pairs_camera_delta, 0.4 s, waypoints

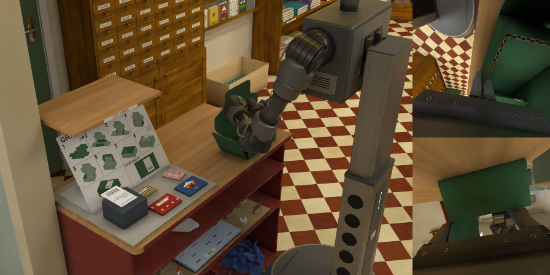R 230 -74 2414, -60 59 -54, 78 30 -54, 110. L 238 20 2323, 27 63 73, -78 -29 55, 3. Base. Camera 1213, 0 -87 -50

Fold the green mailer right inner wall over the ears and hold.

R: position x=+2 y=+5 z=+1 rotation rx=+0.4 ry=-0.1 rz=-0.9 | L: position x=+2 y=+2 z=+4 rotation rx=+0.4 ry=-0.3 rz=-0.2 grip=+58 | base forward=+0 left=+0 turn_left=+0.0
